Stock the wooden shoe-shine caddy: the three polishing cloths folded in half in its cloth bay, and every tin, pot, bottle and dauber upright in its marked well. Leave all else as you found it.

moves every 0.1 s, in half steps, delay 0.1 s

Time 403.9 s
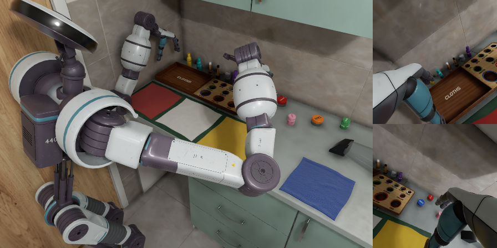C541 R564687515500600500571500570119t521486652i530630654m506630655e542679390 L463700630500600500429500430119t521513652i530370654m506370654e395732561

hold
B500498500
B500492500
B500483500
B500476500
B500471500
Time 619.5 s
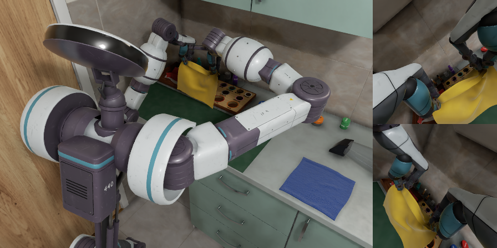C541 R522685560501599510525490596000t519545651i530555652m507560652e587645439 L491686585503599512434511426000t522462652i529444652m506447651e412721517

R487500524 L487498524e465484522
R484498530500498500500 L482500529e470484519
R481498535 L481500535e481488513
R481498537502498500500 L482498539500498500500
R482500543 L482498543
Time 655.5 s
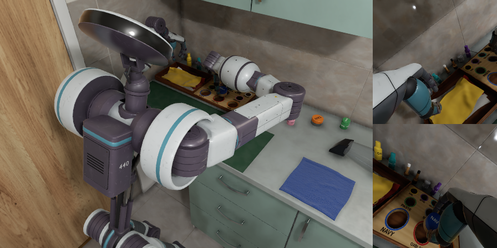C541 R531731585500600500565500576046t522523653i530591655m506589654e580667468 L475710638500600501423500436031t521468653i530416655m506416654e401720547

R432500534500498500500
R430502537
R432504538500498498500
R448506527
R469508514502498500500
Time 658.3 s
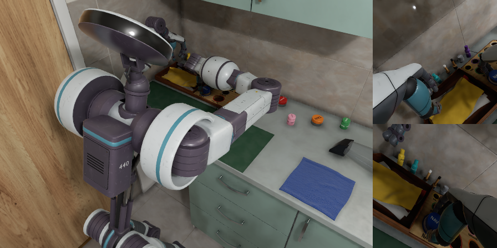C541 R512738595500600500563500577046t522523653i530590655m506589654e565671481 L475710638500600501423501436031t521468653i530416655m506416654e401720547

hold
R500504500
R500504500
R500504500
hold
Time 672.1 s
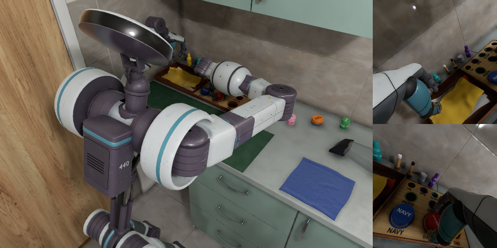C541 R530739580499600500581500559046t521524653i530590654m506589654e576672471 L475710638500600501423501436031t521468653i530416655m506416654e401720548

R500508500
R500506500t502509499i499494500m500497500
R500504500t501503500i500498500m500499500
Rt500499500i500501500m500501500
hold
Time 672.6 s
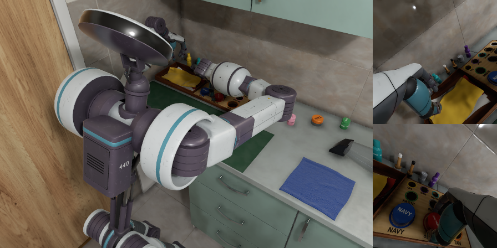C541 R530740580500600500581500559048t522522653i530591655m506589655e576673471 L475710638500600501423501436031t521468653i530416655m506416654e401720548

Rt499500500i500501500m500501500
Rt500499500i500502500m500502500
Rt500497500i500504500m500503500
Rt500494500i500508500m500508500
Rt499494500i500509500
Rt499494500i500509500m500506500
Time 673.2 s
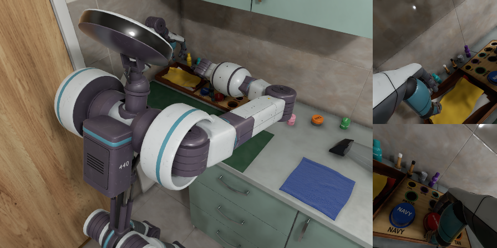C541 R530741580499600500581500559057t522518653i530596654m506595654e576673471 L475710638500600501423501436031t521468653i530416655m506416654e401720548

Rt500497500
Rm500503500
R500502500
Ri499500501
Rt499499500
Rt500501500i500499500
Rt500506500i500496500m500498500
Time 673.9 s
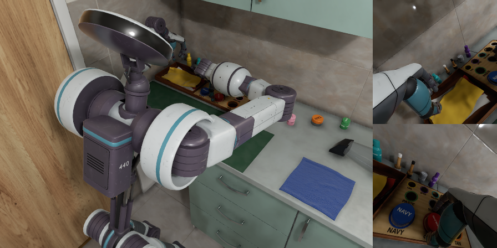C541 R530740580500600500581500559065t521517653i530602655m506600654e576673471 L475710638500600501423501436031t521468653i530416655m506416654e401720548

R500500500t500511499i500493499m500496500
R500488500t500512499i500492500
R500472500t500507499i500493499m500497499
R500462500t500491500i500502500m500502500
R500464498t500488500i500504500
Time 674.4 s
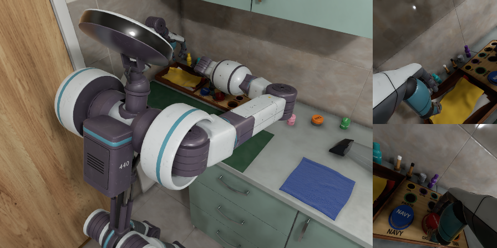C541 R531737580500600500581500559049t522527652i530595654m506596654e577671471 L475710638500600501423501436031t521468653i530416655m506416654e401720548

R502480498t500490501
R502494500t500497500i500502500
hold
Rt500501500
R509496496
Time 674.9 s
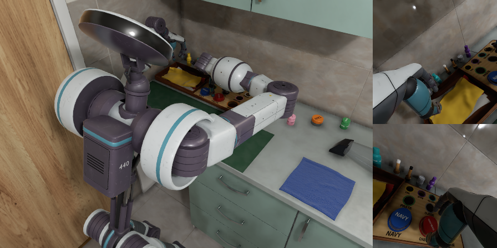C541 R531733580499600500581500559062t521517653i530599654m506599654e577669471 L475710638500600500423500436031t521468653i530416655m506416654e401720548

R523494488500502500500
R538490481500504500500
R548488475500504500500
R561486471500506500500
R568484466500506500500
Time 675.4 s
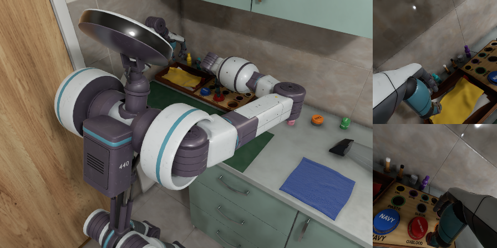C541 R540731576500600500582500557062t521517653i530599654m506599654e582667466 L475710638500600500423501436031t521468653i530416655m506416654e401720548

R577484462500506500500
R579484460500506500500
R583486461498508502500
R583486461498508502500
R583490461500508500500
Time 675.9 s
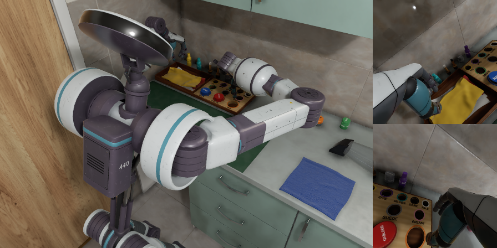C541 R561726565499600500586501551062t521517653i530599654m506599654e593664451 L475710638500600501423501436031t521468653i530416655m506416654e401720548

R583494461500508498500
R584496463500506500500
R584498463500506500500
R585500461498508500500
R584500463498508500500
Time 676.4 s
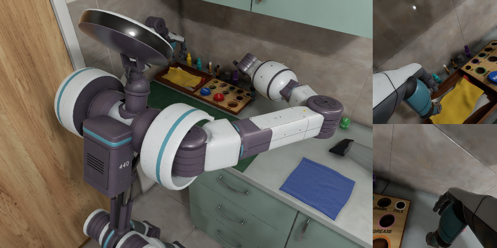C541 R583725555500600500589500545062t521517653i530599654m506599654e601661436 L475710638500600501423501436031t521468653i530416655m506416654e401720548

R586500466500508500500
R586502464500508500500
R584502463500506500500
R586500464500508498500
R586498466500508498500
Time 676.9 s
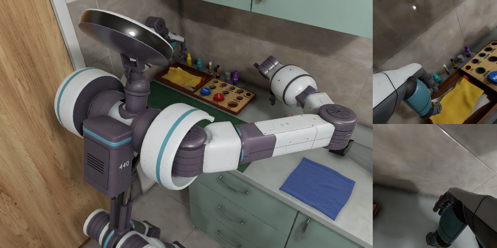C541 R607725545499600500592501539062t521517653i530599654m506599654e606660422 L475710638500600501423501436031t521468653i530416655m506416654e401720548

R586500468500508500500
R586500466500508500500
R584500465500506498500i500501500m500501500
R582504467500506498500
R579510468500508500500
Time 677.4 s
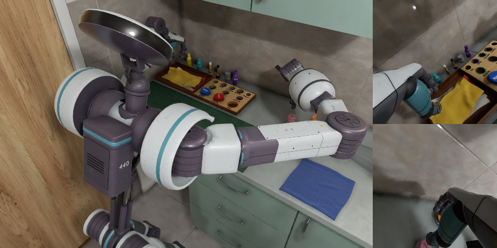C541 R630725535500600500594500533063t521517653i530599654m506599654e608660412 L475710638500600501423501436031t521468653i530416655m506416654e401720548

R570514473500506500500
R561514477500504498500
R548514481500504498500
R535510486
R522506492500502500500
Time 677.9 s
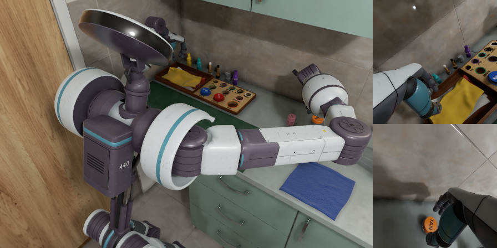C541 R647729529500600499596500528063t521517653i530600654m505600654e609661406 L475710638500600501423501436031t521468653i530416655m506416654e401720548

hold
R502502500
hold
hold
R500510500
R500520498
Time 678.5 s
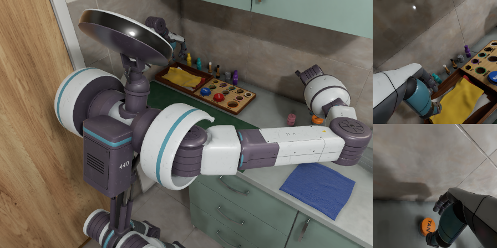C541 R649729528500600499596500527063t521517653i530600654m505600654e609661406 L475710638500600501423501436031t521468653i530416655m506416654e401720548

R498528498
R500528500
R500530500
R500532500
R500528500
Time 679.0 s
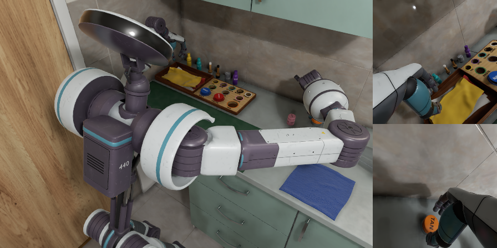C541 R649737528500600499596501527063t521517653i530600654m505600654e609665407 L475710638500600501423501436031t521468653i530416655m506416654e401720548

R500522500
R500512500
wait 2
Rt500502500i500498500m500499500
Rt500505500i500495500m500495500
hold
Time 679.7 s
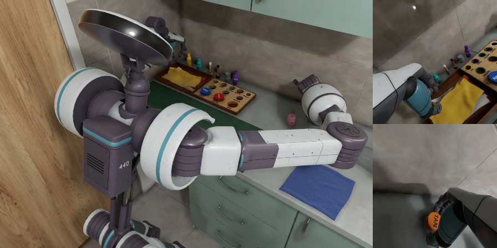C541 R648741528500600499596500527062t521517653i530599654m505599654e608666407 L475710638500600501423501436031t521468653i530416655m506416654e401720548

Rt500504500i500495500m500495500
Rt500504500i500495500m500496500
Rm500496500
Rt500503500i500496500m500496500
Rt500499500i500501500m500496500
